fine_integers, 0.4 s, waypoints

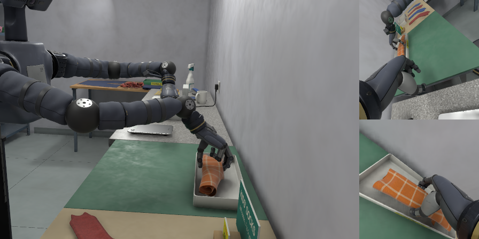R 755 -108 49, 0 0 -100, 100 -1 0, 61, tips 15 6 124, 24 83 125, 6 83 125, -10 43 56, -22 42 51. L 556 263 128, 1 -3 -100, -17 99 -3, 22, tips 15 -21 124, 15 -73 125, 6 -43 74, -10 -40 66, -21 -39 60. Base. Camera 675 -1093 435, -4 97 -23, 100 5 5
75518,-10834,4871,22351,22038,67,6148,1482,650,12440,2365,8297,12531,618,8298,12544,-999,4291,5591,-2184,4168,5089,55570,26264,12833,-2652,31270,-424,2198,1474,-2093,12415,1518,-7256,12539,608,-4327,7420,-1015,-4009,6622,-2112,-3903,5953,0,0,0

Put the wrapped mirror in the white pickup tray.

77587,-10887,2156,22315,21996,122,4649,1593,2910,12230,2285,7279,12450,600,7238,12368,-1010,4317,5577,-2146,4168,5085,55583,26300,12825,-2652,31273,-432,2182,1462,-2082,12407,1509,-7162,12521,600,-4354,7389,-1020,-4018,6611,-2074,-3894,5962,-12,0,-3
